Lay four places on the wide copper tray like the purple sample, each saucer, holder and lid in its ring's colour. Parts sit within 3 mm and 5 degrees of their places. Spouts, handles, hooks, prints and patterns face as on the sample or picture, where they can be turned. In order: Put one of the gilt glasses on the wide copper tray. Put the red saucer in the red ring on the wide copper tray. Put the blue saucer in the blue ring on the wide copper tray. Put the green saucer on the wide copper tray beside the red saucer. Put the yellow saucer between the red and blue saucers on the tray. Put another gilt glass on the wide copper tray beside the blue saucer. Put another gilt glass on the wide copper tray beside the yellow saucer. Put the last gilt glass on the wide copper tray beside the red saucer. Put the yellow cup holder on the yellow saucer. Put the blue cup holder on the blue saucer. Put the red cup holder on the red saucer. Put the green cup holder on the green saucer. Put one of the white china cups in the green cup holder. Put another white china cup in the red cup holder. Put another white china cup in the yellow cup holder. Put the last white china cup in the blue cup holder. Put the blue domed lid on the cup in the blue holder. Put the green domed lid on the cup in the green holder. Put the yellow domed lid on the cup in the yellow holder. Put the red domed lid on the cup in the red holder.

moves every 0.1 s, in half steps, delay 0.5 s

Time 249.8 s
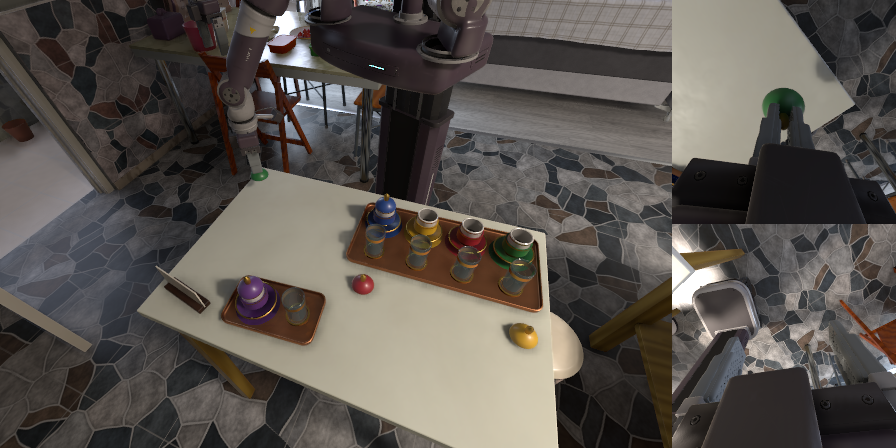C548 R405586513499600500430499572094e452476507 L441633426499600500469499595012e484524430

L584494424501468498500
L584494424499466497500
L585494427498466499500
L588496428498466499500
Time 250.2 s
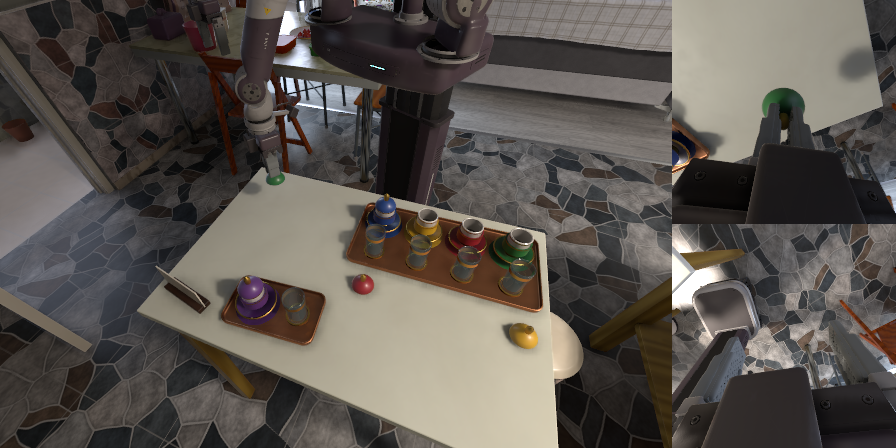C548 R405586513499600500430499572094e452476507 L457626411500600500446499584012e490510420

L590494434498468499500
L594494438498468499500
L597494442499466497500
L599496447499466497500
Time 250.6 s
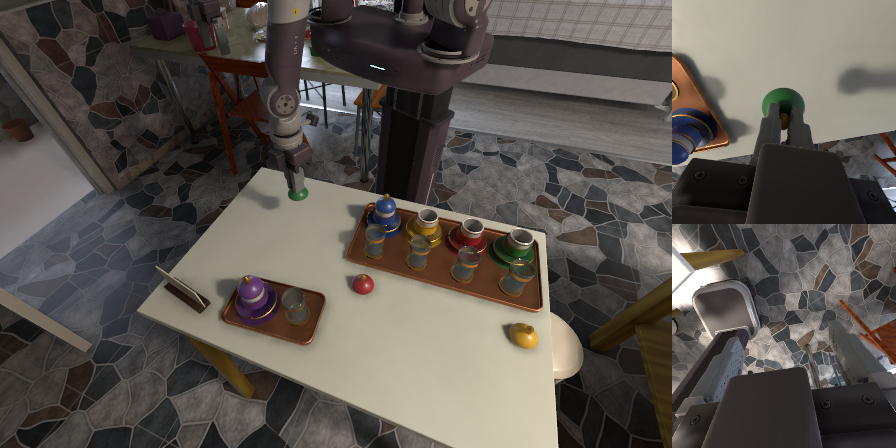C548 R405586513499600500430499572094e452476507 L475625394500600501427499568012e498505406

L603496452500468500500
L607494458500468500500
L609494463499466497500
L608496470499466497500
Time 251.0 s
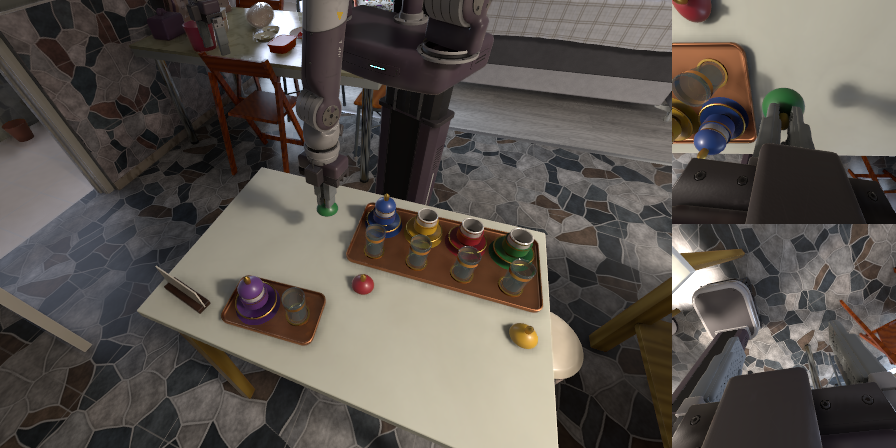C548 R405586513499600500430499572094e452476507 L495625379499600500412499548012e509501394

L608496477500466500500
L610494482500466500500
L612494488500468500500
L614496493500468500500
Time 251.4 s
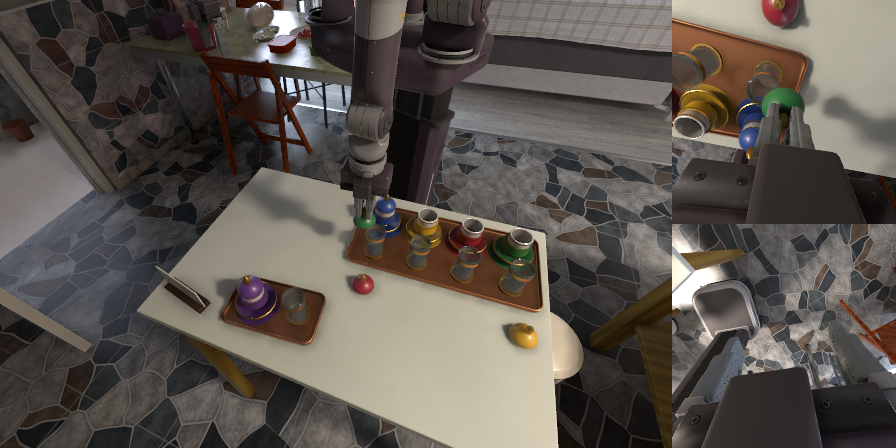C548 R405586513499600500430499572094e452476507 L517624369499600500403499525012e524499383

L614498500499466497500
L614498505499466497500
L613498504501466498500
L613498504500468500500
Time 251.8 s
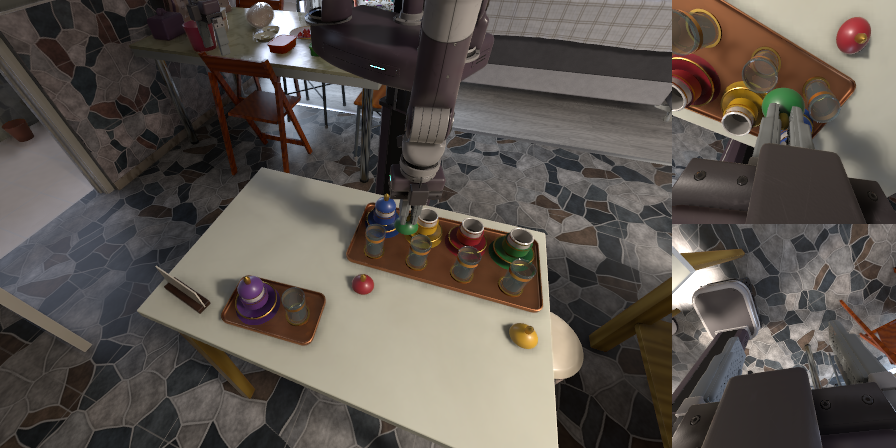C548 R405586513499600500430499572094e452476507 L540623364499600500400499500012e542497376

L613498504500466500500
L613498504500466500500
L610500505501468498500
L602502503499470497500
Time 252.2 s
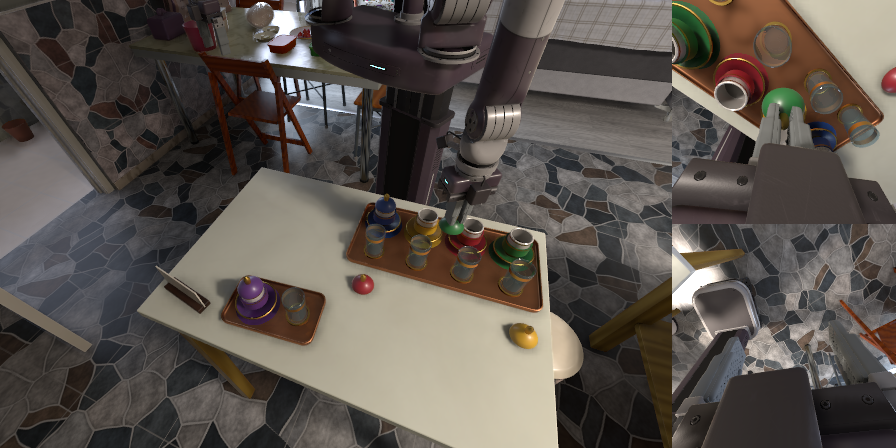C548 R406586513499600500430499572094e452476507 L565622363500600500403500475012e562496375

L580508503499476497500
L558510501501482498500
L529506501
L509502500
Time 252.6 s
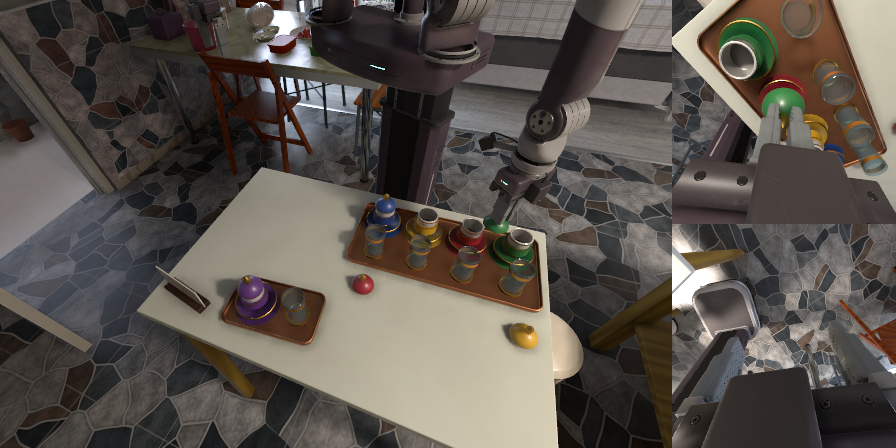C548 R406586513499600500430499572094e452476507 L589621363499600500412499452012e581496377

hold
hold
hold
hold
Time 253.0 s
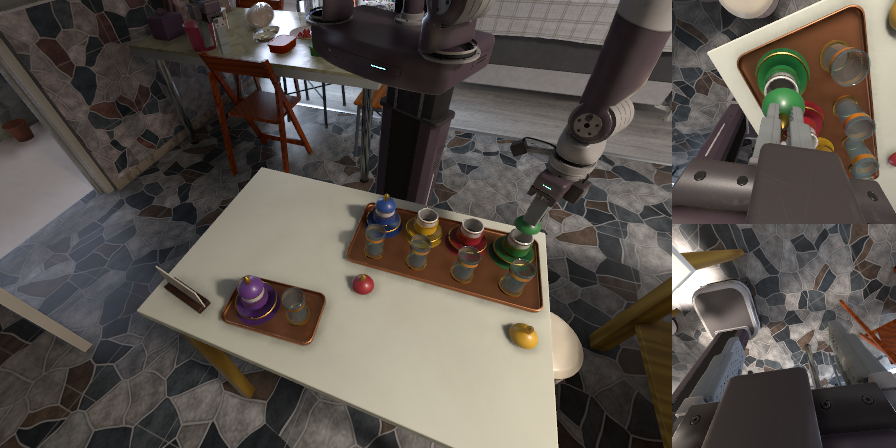C548 R406585513499600500430499572094e452476507 L604623364499600500421500438012e594499380

L499498502
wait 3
L499514502
L499530502
L499532502
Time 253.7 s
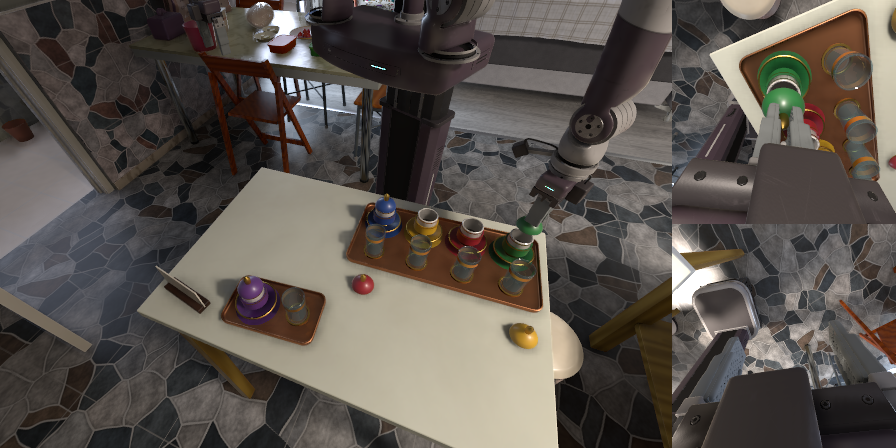C548 R406586513499600500430499572094e452476507 L605623364500600500421500438012e594499380

L500526500
L499520502
L499514502
hold
hold
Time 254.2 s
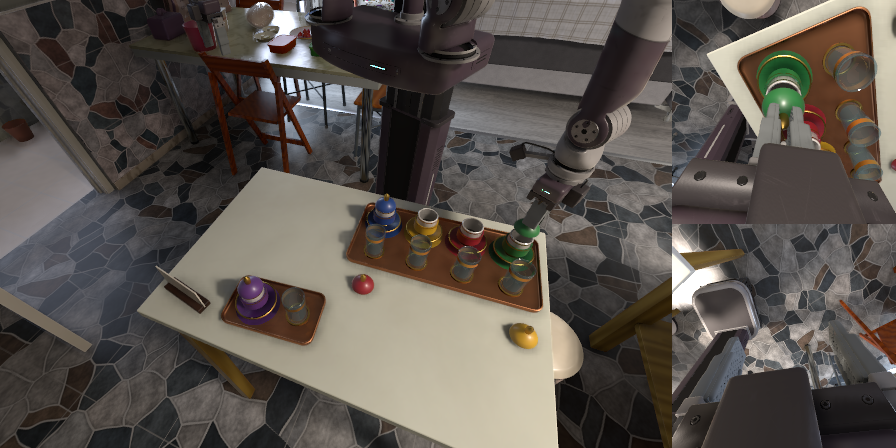C548 R406586513499600500430499572094e452476507 L604627364500600501421500438012e595502378

hold
L502500501500500500524
hold
L499498502
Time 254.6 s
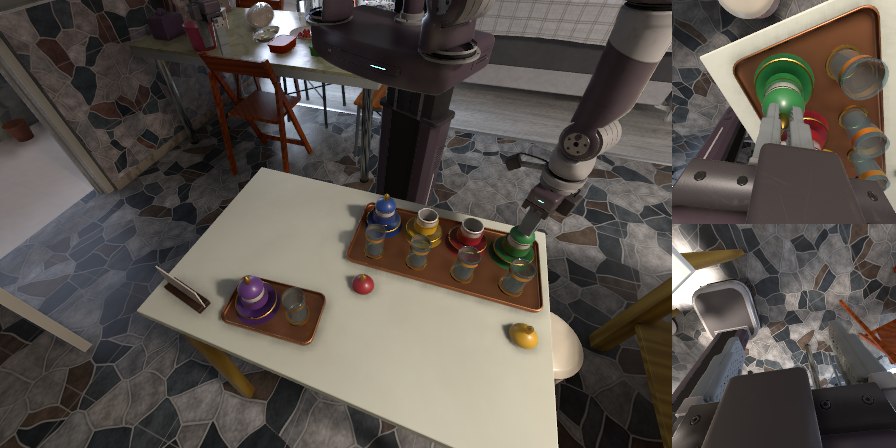C548 R406586513499600500430499572094e452476507 L604632364500600500421500438012e596507377

L499498502
hold
hold
L500478500
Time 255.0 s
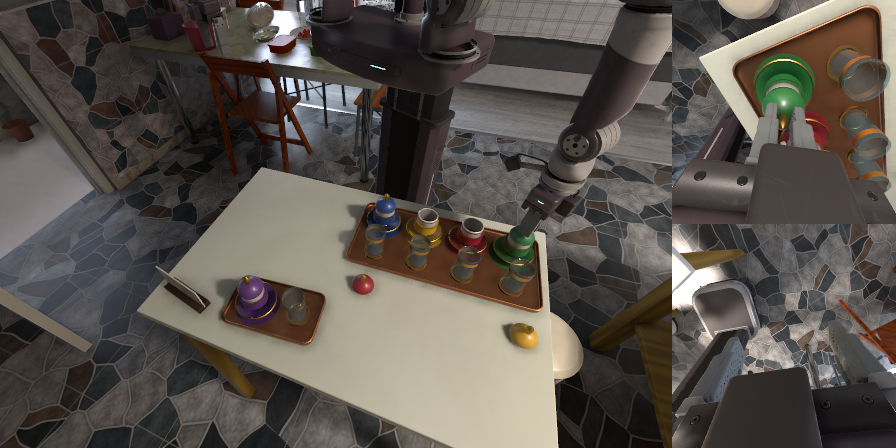C548 R406586513499600500430499572094e452476507 L605632364500600500421500438032e596507377

L500460496
L492456471500504500500
L485464445500510500500
L482484421500512500500
L479506409499512502500
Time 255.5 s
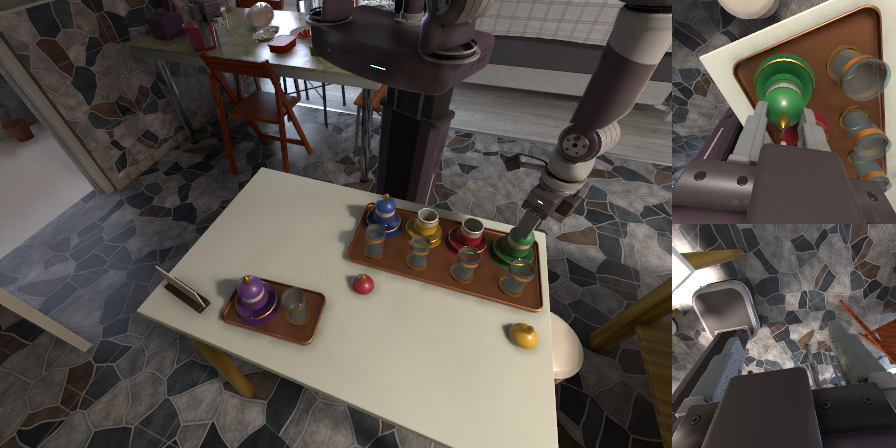C548 R406586513499600500430499572094e452476507 L604632364500600500421500438036e596507377

L479516404499512502500
L478522406500514500500
L478526408500514500500
L478526410497512501500
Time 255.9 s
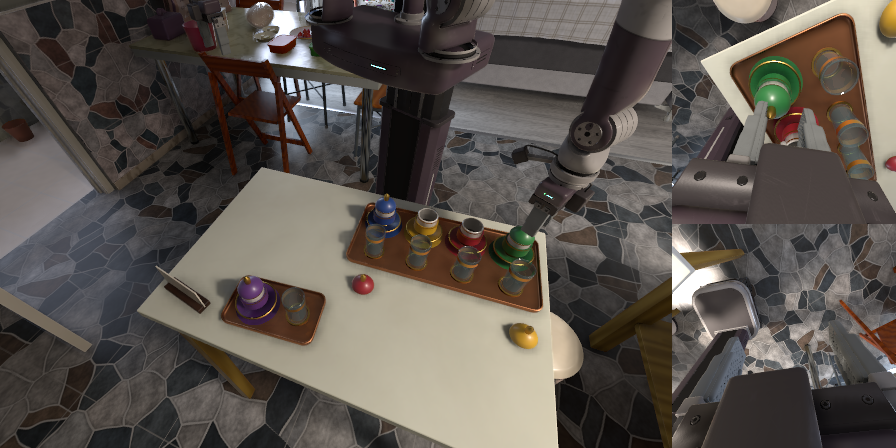C548 R406586513499600500430499572094e452476507 L603623357500600500419500441036e592501377

L479528413497512501500
L482530421497512501500
L487530442497510501500
L492526467497506501500
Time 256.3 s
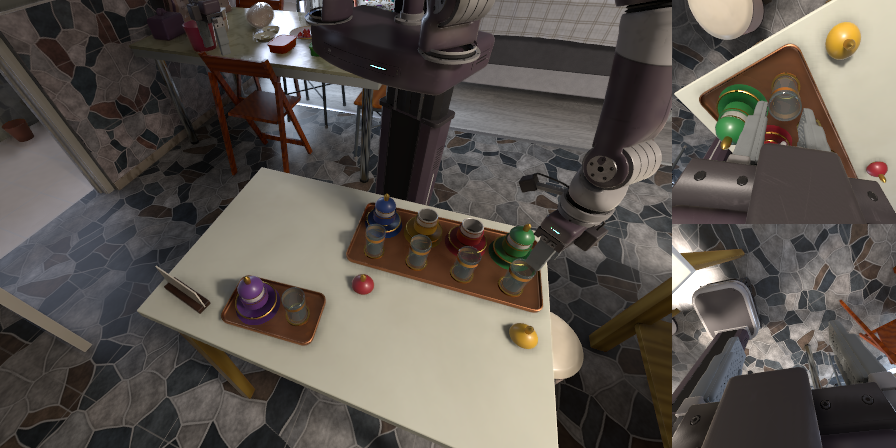C548 R406586513499600500430499572094e452476507 L598626337500600501414501449036e586508368

L497516485
hold
L501498503498500499500
hold
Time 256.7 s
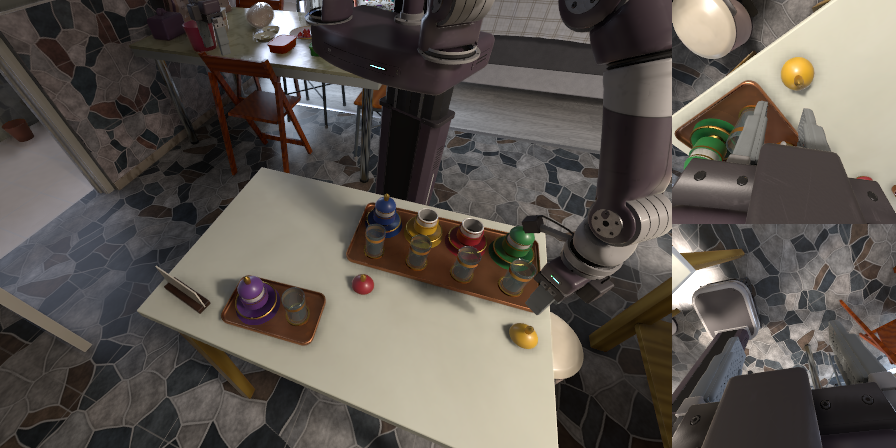C548 R406586513499600500430499572094e452476507 L593632318500600501409500458036e581522360

hold
L501522503
L503544504
L503548504
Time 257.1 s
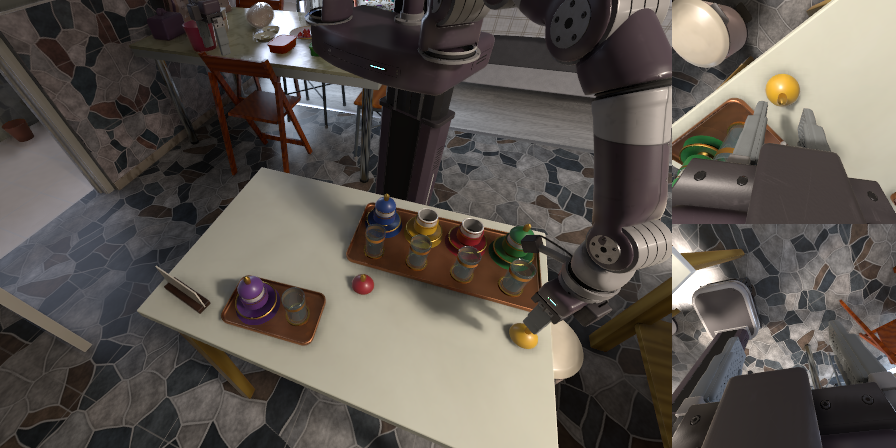C548 R406586513499600500430499572094e452476507 L592636313499600500408500460036e580529358

L501538503
L501528503
L499520502
L499510502
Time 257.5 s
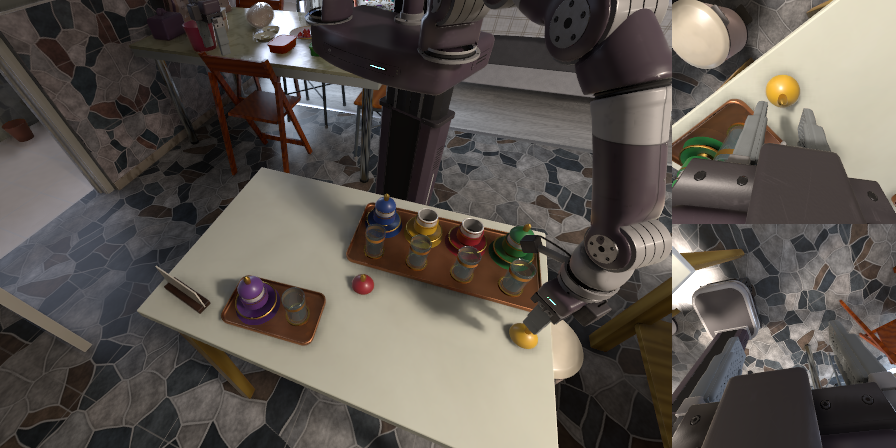C548 R406586513499600500430499572094e452476507 L592638313500600500408500460036e580530358

hold
hold
hold
hold
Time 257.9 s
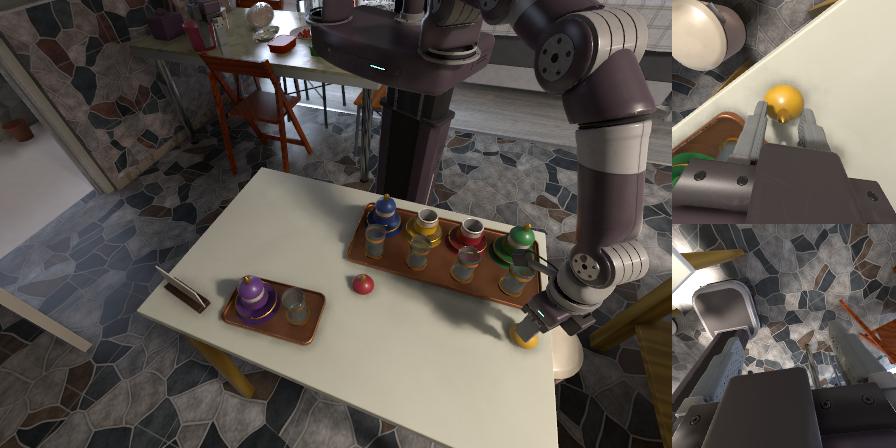C548 R406585513499600500430499572094e452476507 L593647313500600500408500460036e580539358

L501498503500500500470
hold
hold
hold
hold
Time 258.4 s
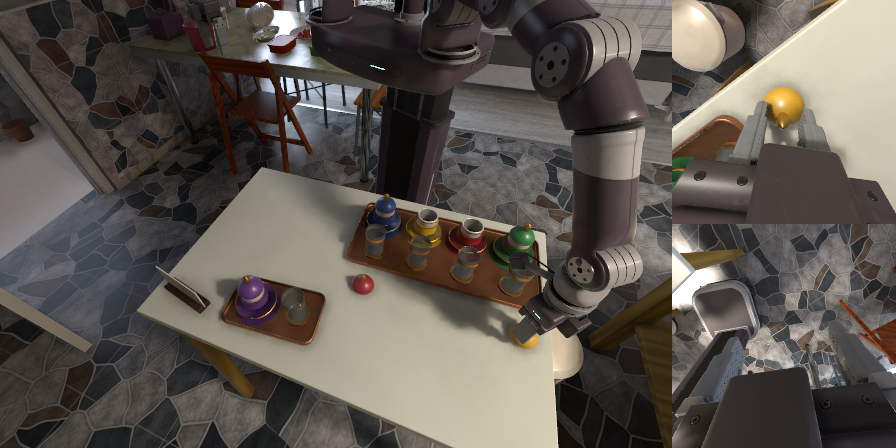C548 R406586513499600500430499572094e452476507 L592649313500600500408500460036e580540358

hold
L501476503500502500500
L497452505500504500500
L490428520500508500500
L479416536500510500500
L468422558502512501500
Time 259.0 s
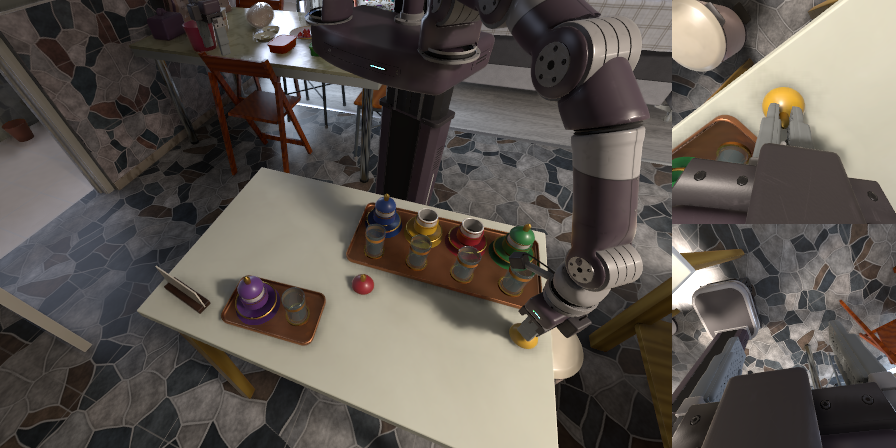C548 R406586513499600500430499572094e452476507 L592649313500600500408500460012e580540358

L457440575502512501500
L451458587502512501500
L448472593502512501500
L447482594502512501500
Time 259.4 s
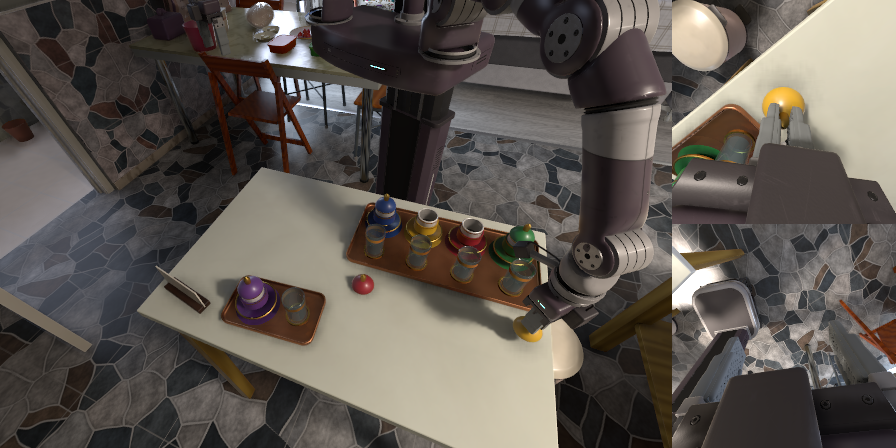C548 R406586513499600501430499572094e452476507 L592640315500600500407500463012e580530359

L446488596502512501500
L446488596502512501500
L446488596502512501500
L446490596502512501500
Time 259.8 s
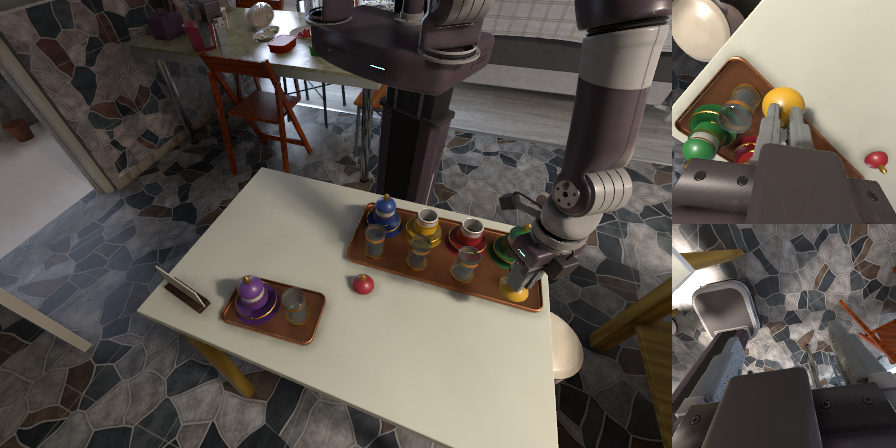C548 R406586513499600500430499572094e452476507 L584628327500600499405500470012e575510364

L446492596502512501500
Re500502500 L448494593502512501500e454488515
L452496585502512501500
L464502567502510501500
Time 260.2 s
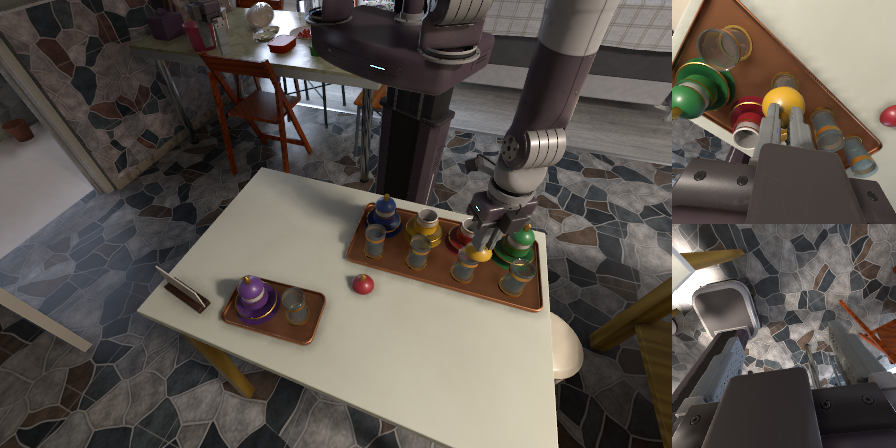C548 R406586513499600500430499572094e452476507 L571624350500600499402500480012e568500370

L476508546
L488506523
L498502508500502500500
hold
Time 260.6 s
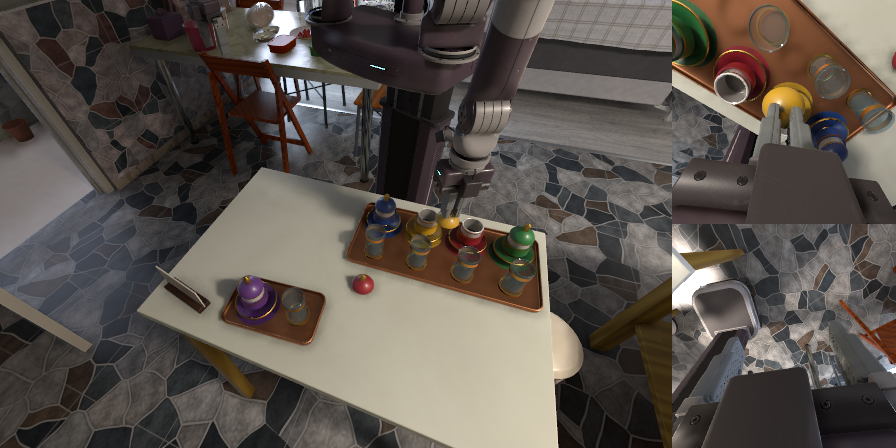C548 R405586513499600500430499572094e452476507 L559622370500600500401500489012e559496375

hold
L504510500
L506522501
L506524501
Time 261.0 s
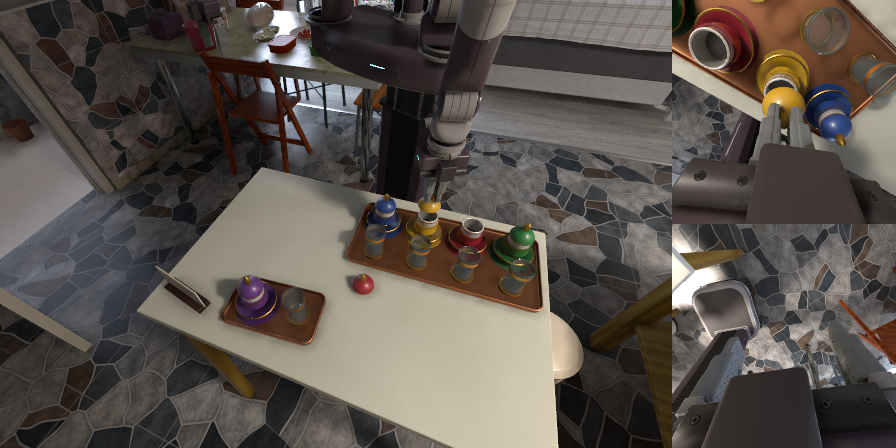C548 R405586513499600500430499572094e452476507 L553623381500600500400500493012e552497377

L504522500
L501518503
L500514500
L502514501
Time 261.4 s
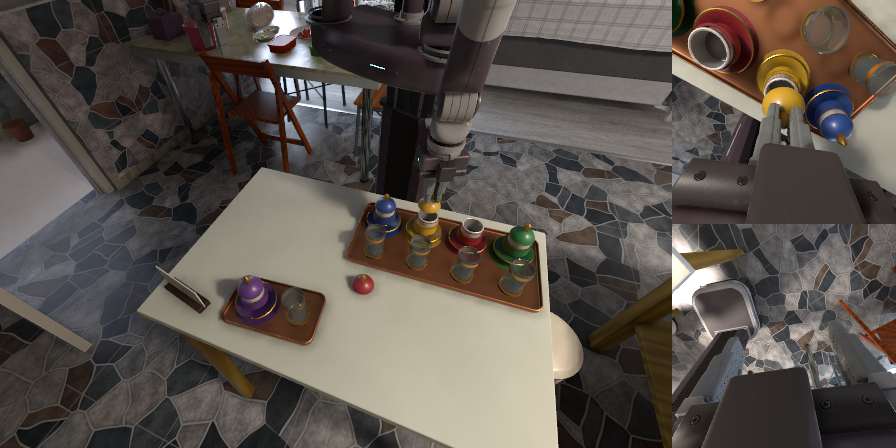C548 R406586513499600500430499572094e452476507 L553624381500600500400500494012e552498376

L502512501
L500506500
hold
hold
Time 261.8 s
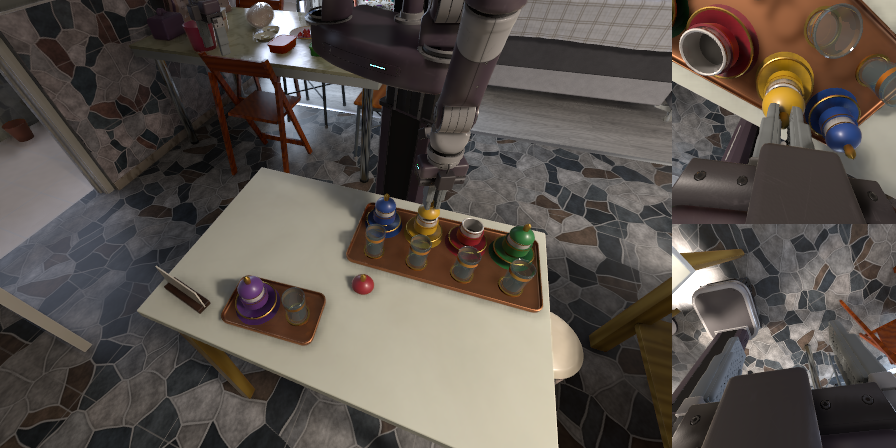C548 R406586513499600500430499572094e452476507 L554630381500600500400500494012e553503373

L502500501499500502524
hold
hold
hold
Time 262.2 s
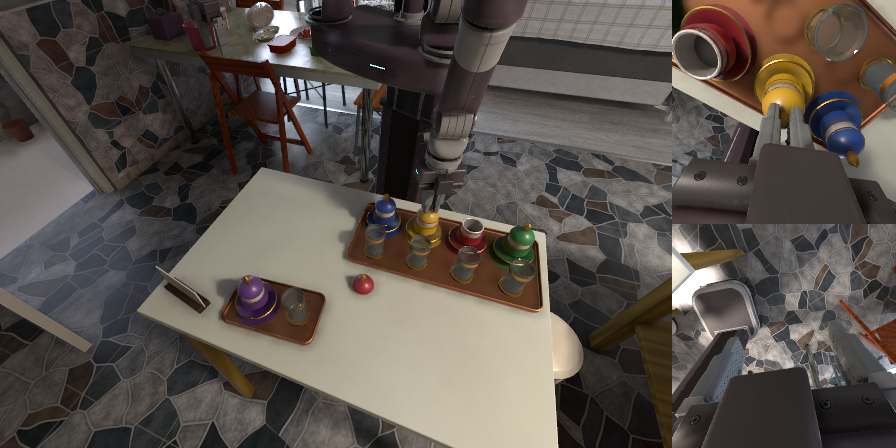C548 R406586513499600500430499572094e452476507 L554632381500600500400500494012e552506372

hold
hold
L501478503
L496458498
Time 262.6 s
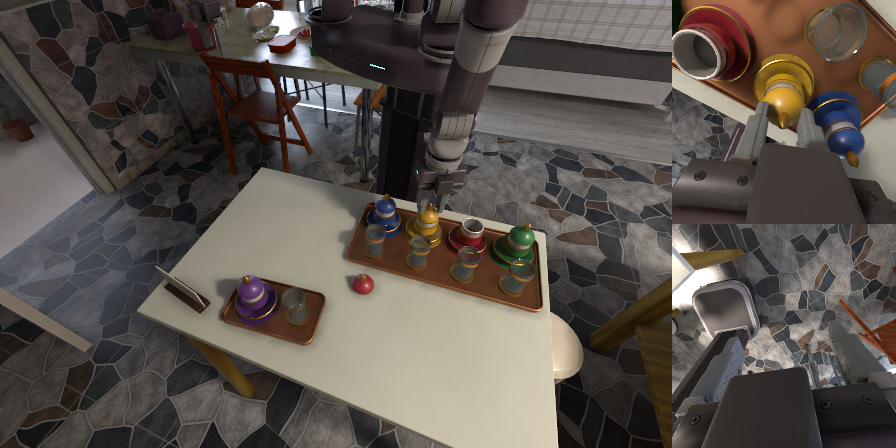C548 R406586513499600500430499572094e452476507 L554632381500600500400500494036e553506372

L478454477500506500500
L455462457500514500500
L436484440500516500500
Re500498500 L427506431500516500500e450510501
Re500498500 L425518430502518501500e453526499
L427520431500518500500
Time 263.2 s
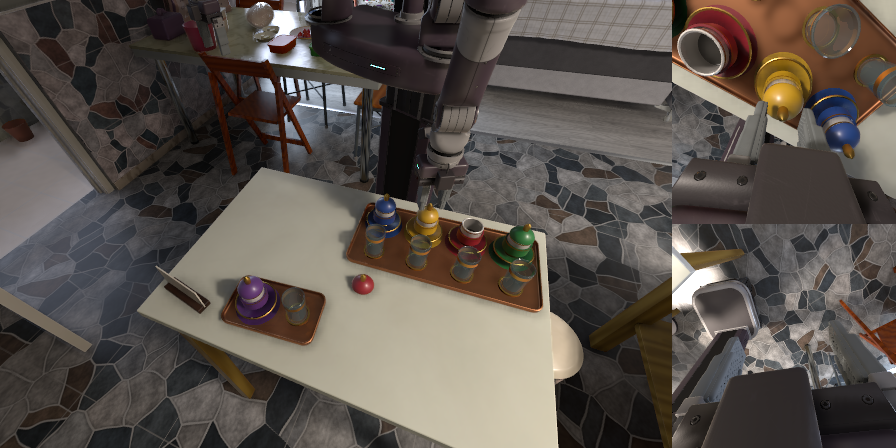C548 R406586513499600500430499572094e452476507 L553628381500600500400500494036e552501374

L427524431500518500500
L427526431499516502500
L430530435499516502500
L437532443499516502500
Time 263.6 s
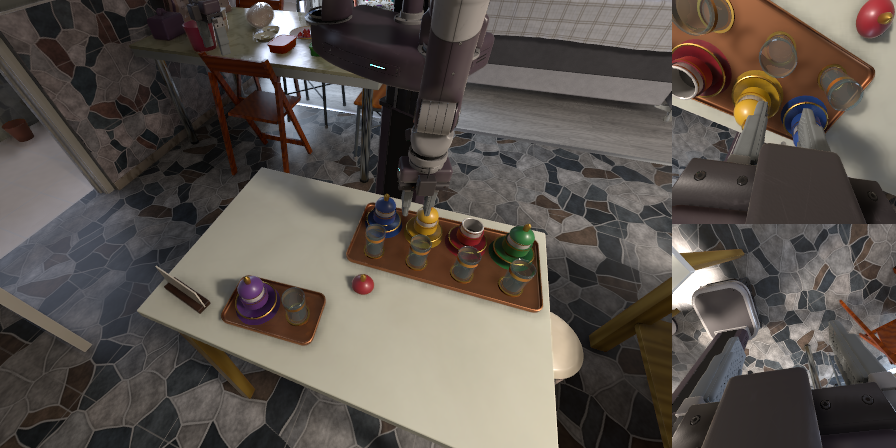C548 R405586513499600500430499572094e452476507 L540624369500600500400500505036e543498377

L455530457499512502500
L472526472499508502500
L487516486
L497504496499502502500
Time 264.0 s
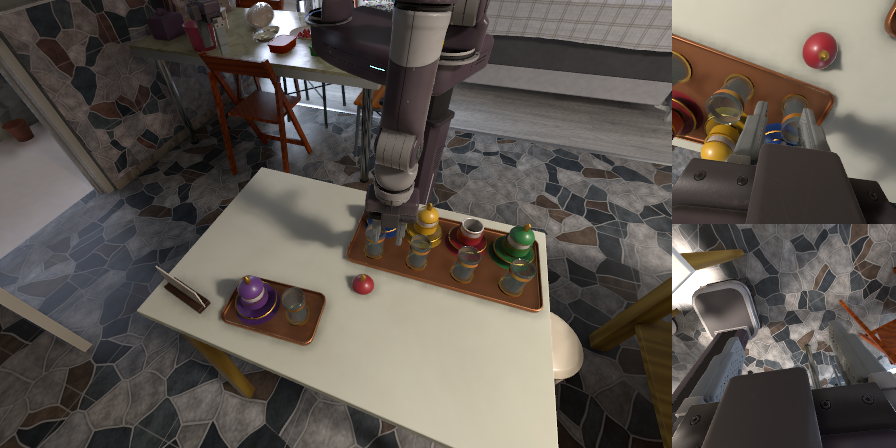C548 R405586513499600500430499572094e452476507 L523629354501600501402501519036e533506374

hold
hold
hold
hold
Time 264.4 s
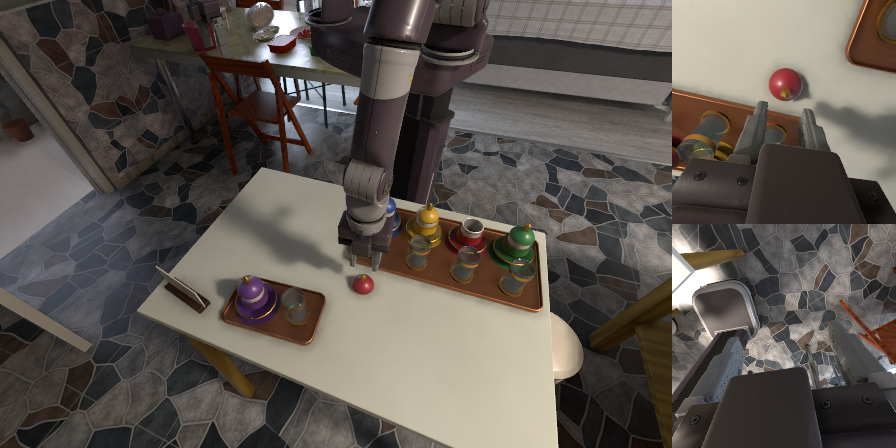C548 R405586513499600500430499572094e452476507 L513635344501600501404500528036e527516371

L503500499
hold
hold
hold
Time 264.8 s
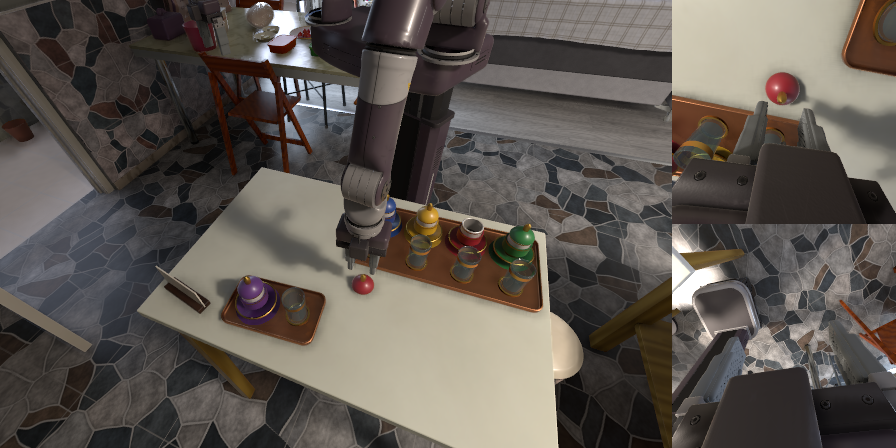C548 R405586513499600500430499572094e452476507 L512636343500600501404500529036e526517370

L504522500
L506544501
L505546503
L502538501
L502530501
L504522502
L502510501
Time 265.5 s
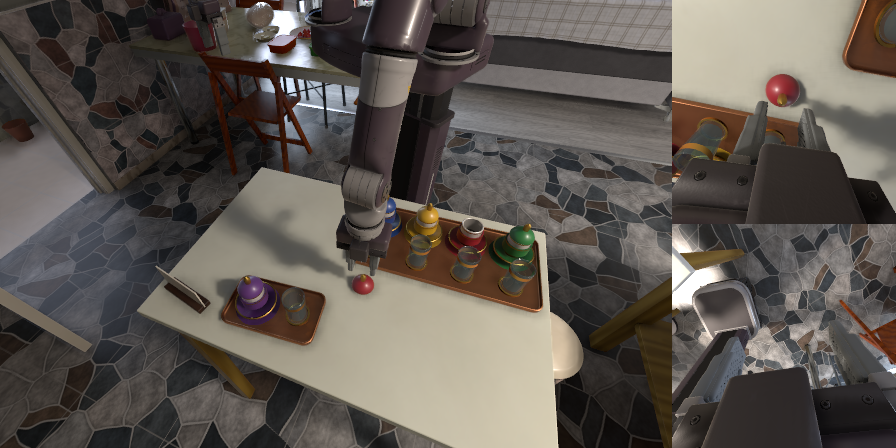C548 R405586513499600500430499572094e452476507 L512637343500600500404500529036e526519370

hold
hold
hold
L502500501499500502471
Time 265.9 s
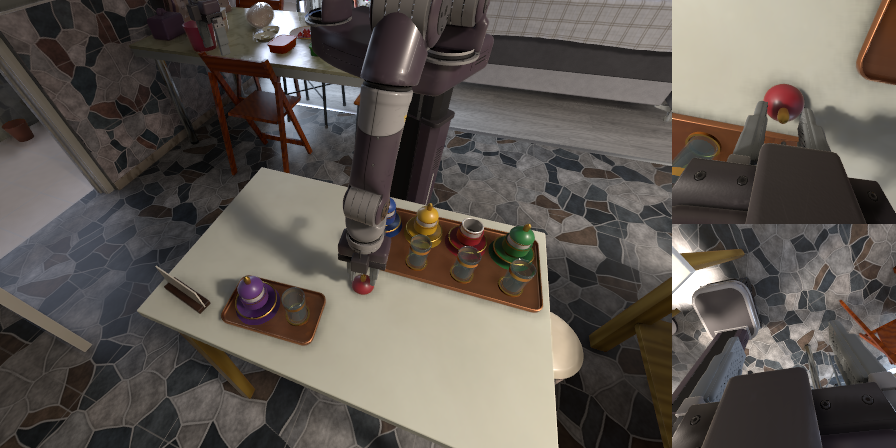C548 R405586513499600500430499572094e452476507 L513647343500600501404500529036e526527368

hold
hold
hold
hold
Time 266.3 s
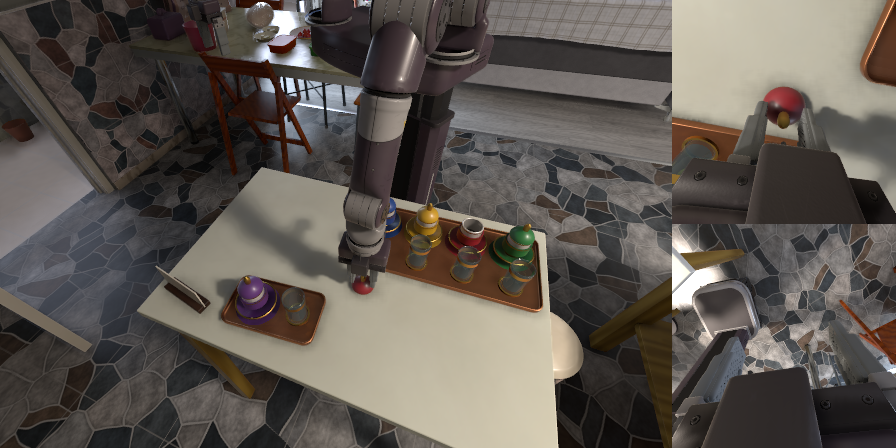C548 R405586513499600500430499572094e452476507 L513649343500600501404500529036e526528368

hold
L502478501500496500500
L505454503500492500500
L517434506501486498500
L533422515501478498500
L553426525500474500500
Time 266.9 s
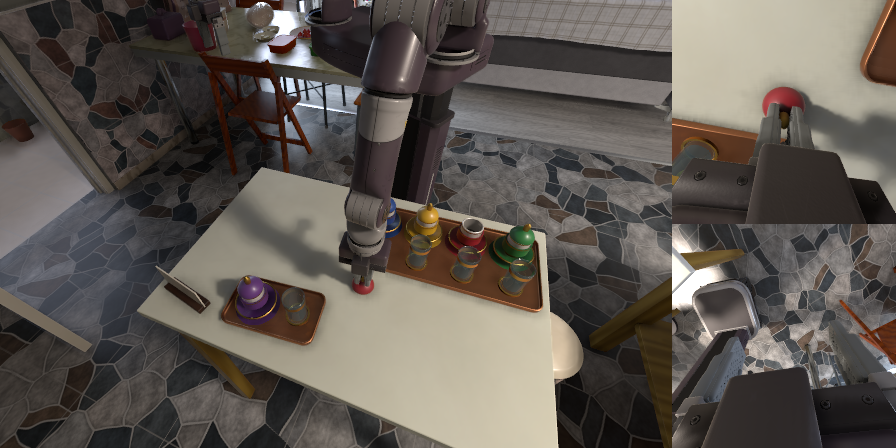C548 R405586513499600500430499572094e452476507 L513649343499600500404499529012e526528368

L571438532500474500500
L585456537503472499500
L590470539503472499500
L592480540501474498500
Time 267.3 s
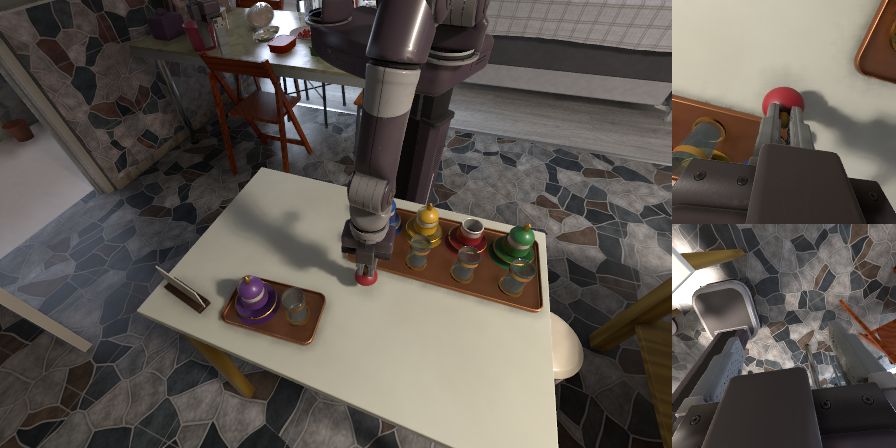C548 R405586513499600500430499572094e452476507 L515638344500600500402500521012e527520369

L594486544501472498500
L594490544501472498500
L594490544501472498500
L594492544501474498500
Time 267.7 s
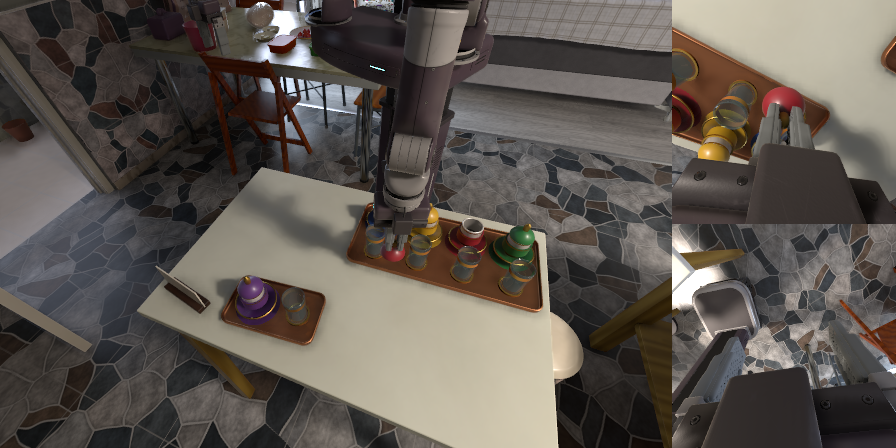C548 R406586513499600500430499572094e452476507 L531626351499600500400499500012e537505372

Re500502500 L595492542501474498500e580488494
L592494540500474500500
L582498537502476501500
Re500502500 L563504530502480501500e563504510
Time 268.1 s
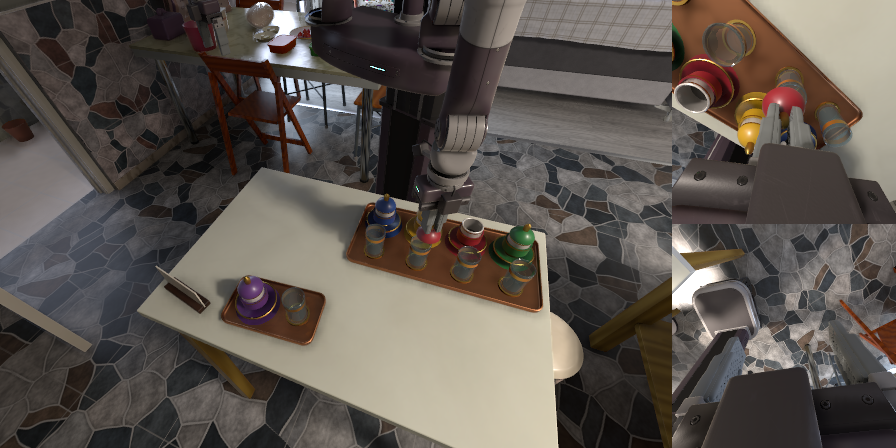C548 R405586513499600500430499572094e452476507 L551623360499600500402499479012e551499374

L544506520500486500500e544506507
L522504509501492498500e522506505
Le504502502
L500498500
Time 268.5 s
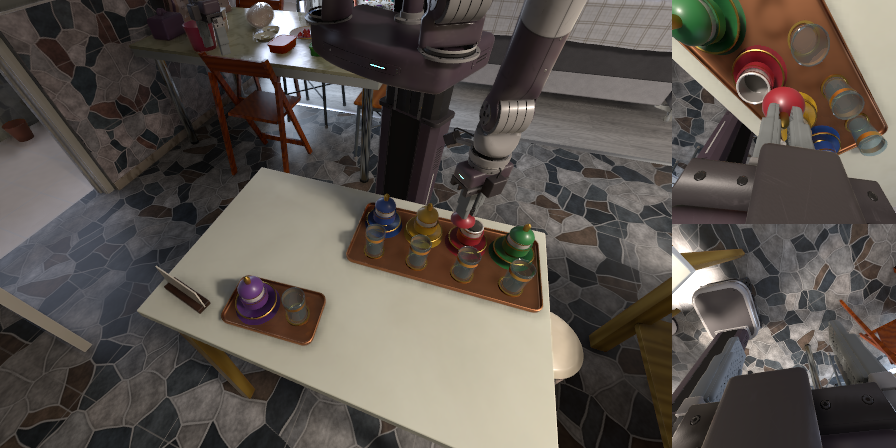C548 R406586513499600500430499572094e452476507 L571622369500600500408500461012e568496374

hold
hold
L501516503
L501532503
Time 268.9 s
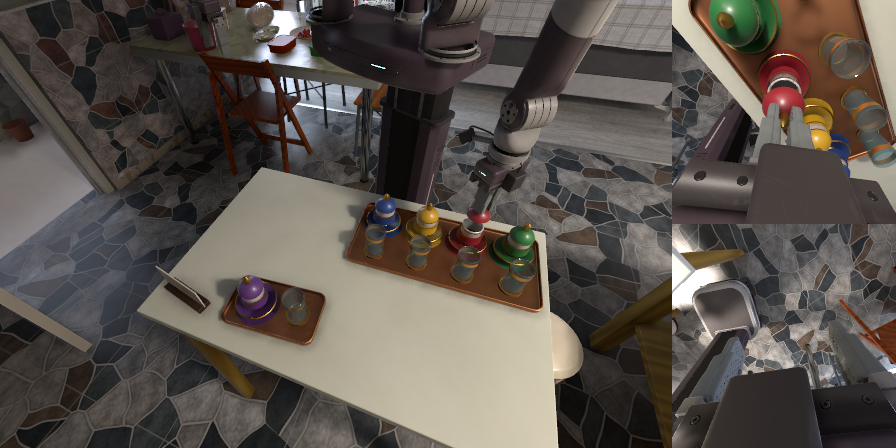C548 R406585513499600500430499572094e452476507 L580623372500600500412500452012e579497376

L500532500
L500524500
L501518503
L501514503
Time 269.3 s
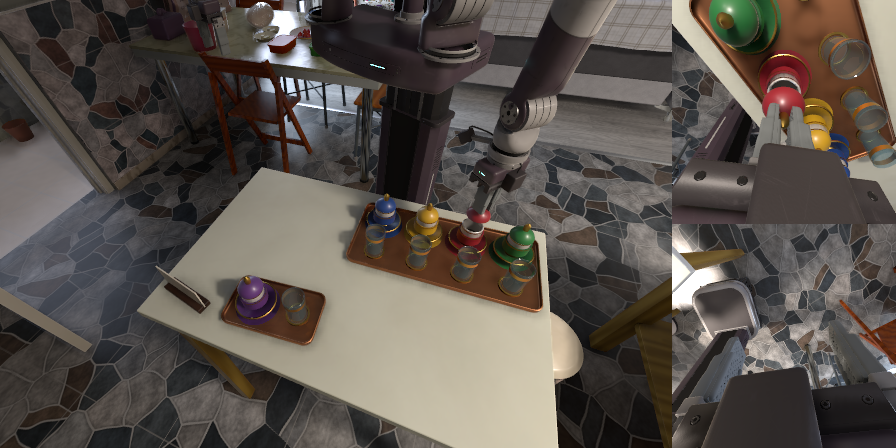C548 R406586513499600500430499572094e452476507 L579624372500600500412500452012e578497376

L500508500
hold
hold
hold
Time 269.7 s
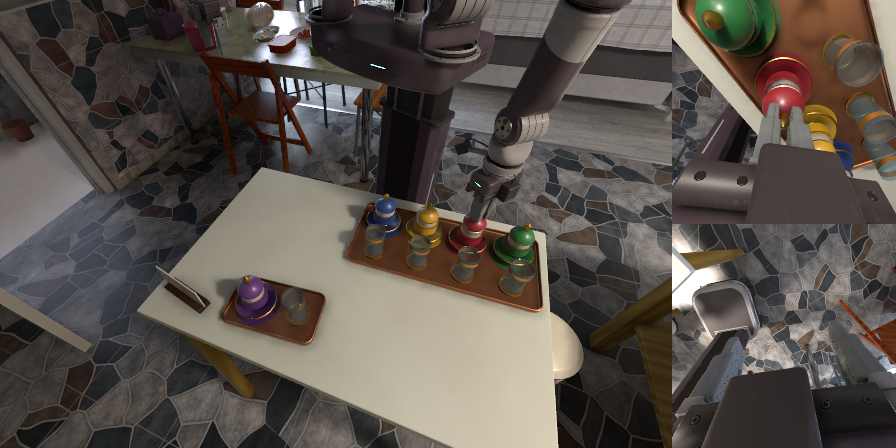C548 R406586513499600500430499572094e452476507 L579630372500600501412500452012e579503373

hold
hold
L501498503
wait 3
L500498500500500500540
L500498500500500500540
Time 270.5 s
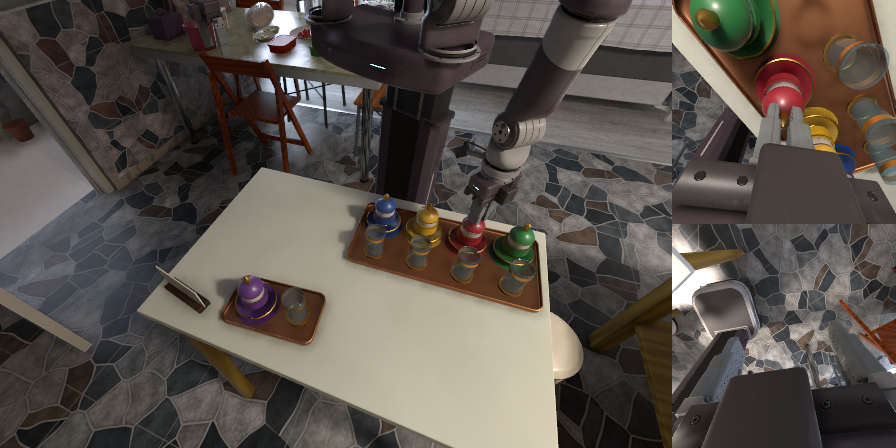C548 R406586513499600500430499572094e452476507 L579632372500600500412500452012e579505372

L499500502500500500540
L501500503500500500540
L502498501500500500531
hold
hold
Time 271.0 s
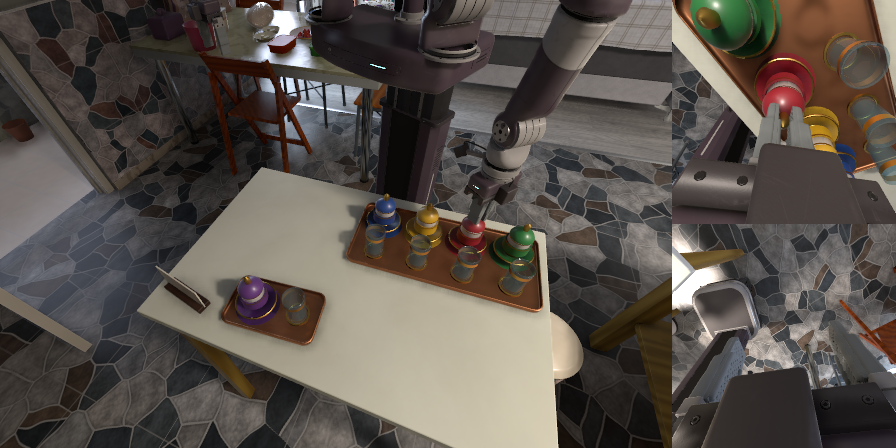C548 R406586513499600500430499572094e452476507 L579632373500600500412500452023e579505372

hold
L500480500
L499460502499502502500
L495450504497514501500
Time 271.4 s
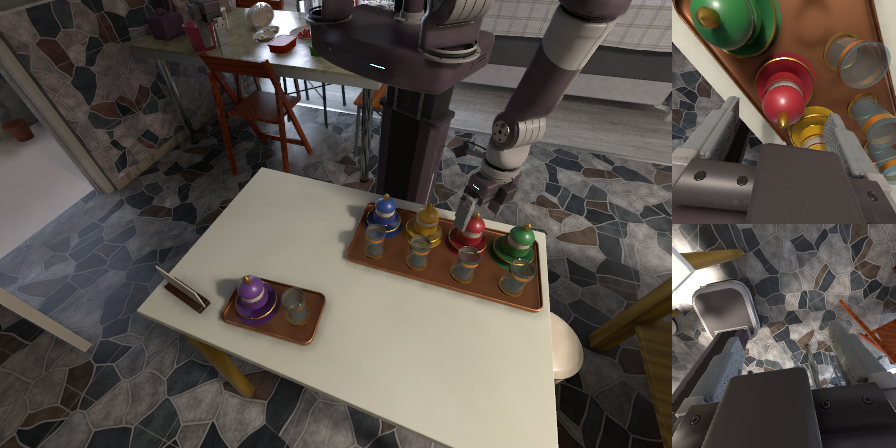C548 R406586513499600500430499572094e452476507 L579632373500600501412500452094e579505372

L489448508500526500500
L484448510500532500500
L481450511500534500500
L480450512502536501500
L480450512502536501500
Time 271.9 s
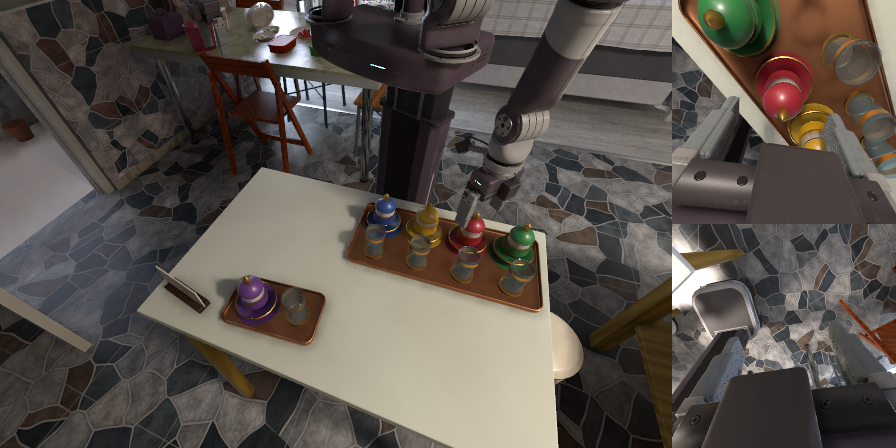C548 R406586513499600500430499572094e452476507 L579628373500600500412500453094e579501374

L480450512500534500500
L478450511500534500500
L478452511502534501500
L481458511502530501500
